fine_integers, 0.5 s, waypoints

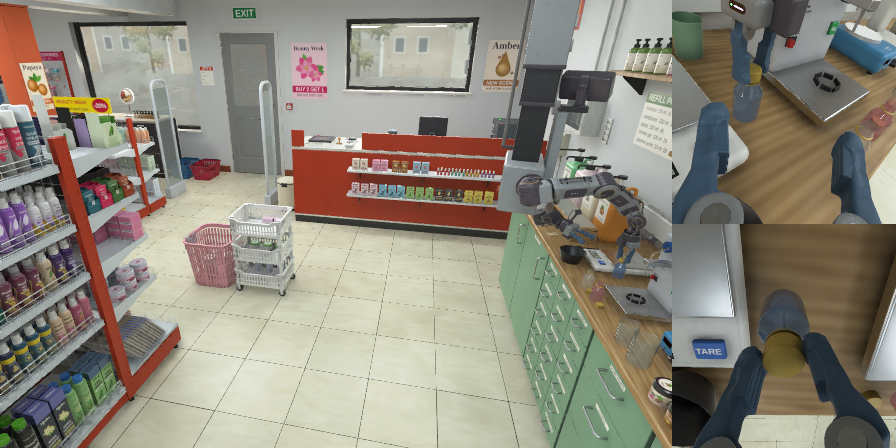R 462 -37 110, 0 0 -100, 47 -88 1, 26. L 319 10 152, 80 -55 -23, -56 -83 0, 72. Base. Camera -77 -1905 934, -37 84 -41, 91 40 0
46171,-3694,10979,30420,7630,38,2595,31909,954,15215,21131,-6576,16764,7200,0,0,0

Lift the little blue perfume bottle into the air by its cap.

39739,-3781,18743,30488,7649,-3,1489,33885,-1372,14356,22026,-5218,17488,7200,-15,5,-4
